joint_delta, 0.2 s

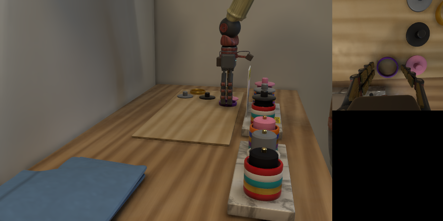R joints 37 33 36 81 0 30 -31, 505 -351 38, -1 0 -100, -10 -100 0, 84. Torso joints 316. Base. Camera 506 1030 372, 17 -95 -27, -98 -18 -1

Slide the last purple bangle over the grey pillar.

R501508503496500492499500 B500500500
